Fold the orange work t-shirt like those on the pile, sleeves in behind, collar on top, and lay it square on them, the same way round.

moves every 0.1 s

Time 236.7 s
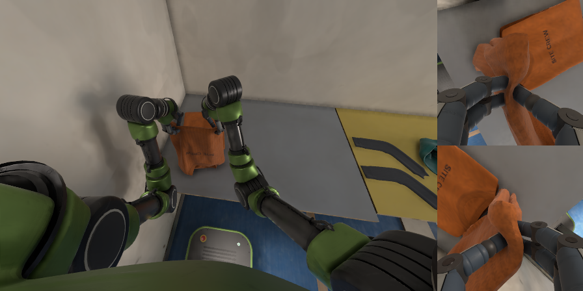C556 R501629355509600501570495428003t500491641i512512644m488512645e533637290 L460627355505597522549478585002t500510642i512491644m488491644e450652287 E508556

B506501500
B518503500
B531505501
B540506501
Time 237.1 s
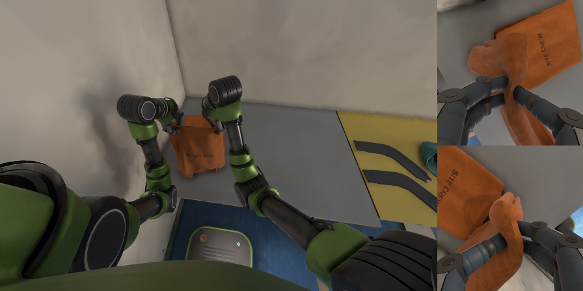C556 R501628356509600502570495428003t500491641i512512644m488512645e533637290 L460626356505597523549478584002t500510642i512491644m488491644e450652288 E508556

B544506501
B543506500
B537505500
B527504500
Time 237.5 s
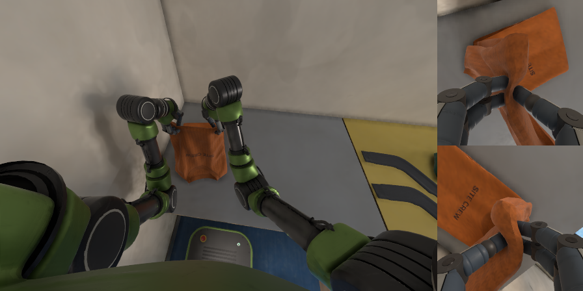C556 R501629354509600501569494428003t500491641i512512644m488512645e533637286 L460627354505597522549479585002t500510642i512491644m488491644e449652284 E508556

B514502501
hold
hold
hold
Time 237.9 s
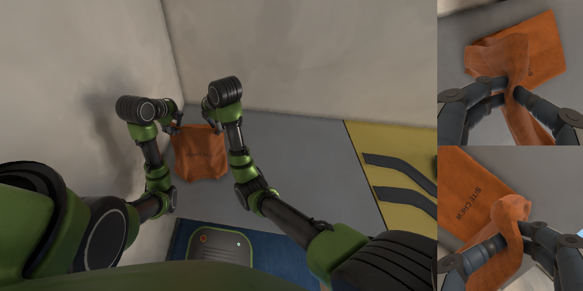C556 R501628354509600502570495428003t500491641i512512644m488512645e533637290 L460626354505597523549478585002t500510642i512491644m488491644e450652288 E508556

hold
hold
hold
hold
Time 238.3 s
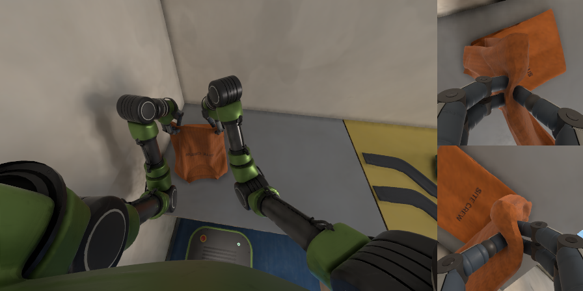C556 R501629355509600501569494428003t500491641i512512644m488512645e533637290 L460627355505597522549478585002t500510642i512491644m488491644e450652287 E508556

hold
hold
L501499498
hold
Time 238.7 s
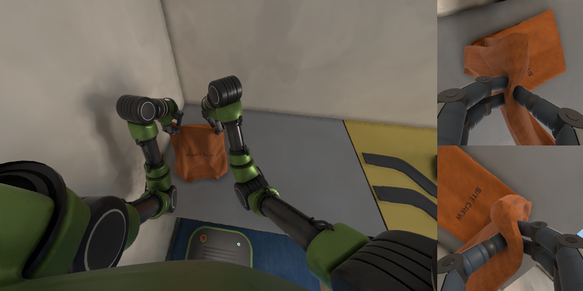C556 R501629355509600501570495428003t500491641i512512644m488512645e533637290 L460627355505597522549478585002t500510642i512491644m488491644e450652287 E508556

hold
R501499499
hold
hold
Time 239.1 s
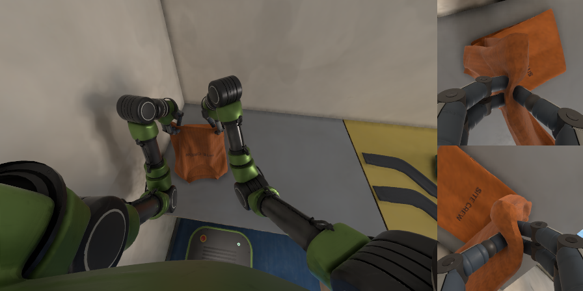C556 R501629355509600501569495428003t500491641i512512644m488512645e533637290 L460627355505597522549478585002t500510642i512491644m488491644e450652287 E508556

hold
hold
hold
R501500500499500500500 L501500500499500500500
R501502501498500499500 L501501501
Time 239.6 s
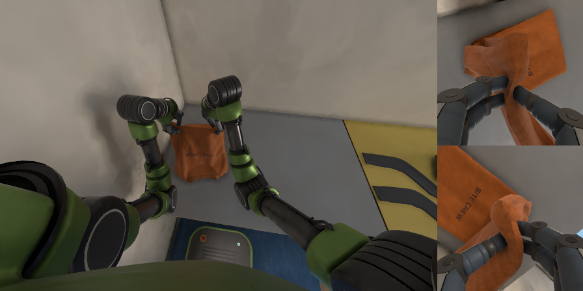C556 R501629355509600501569494428003t500491641i512512644m488512645e533637290 L460627355505598522549479585002t500510642i512491644m488491644e450652287 E508556

R501504504497500499500 L501503504497499500500
R502506507495500498500 L501505508496499501500
R502509511493501498500 L501508512494499501500
R501512514492501497500 L501511515493499501500
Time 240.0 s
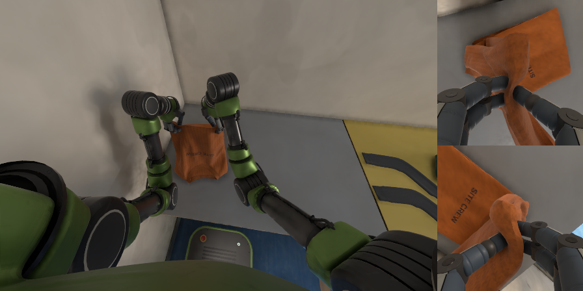C556 R501631358511599495569488428003t500491641i512512644m488512645e532635293 L460629358504598517548483586002t500510642i512491644m488491644e450651290 E508556

R501513517490501496500 L501513517493498501500
R501514517489501496500 L500513517493498502500
R501514517488501495500 L500513517492498502500
R501514517488501495500 L501513517492498503500
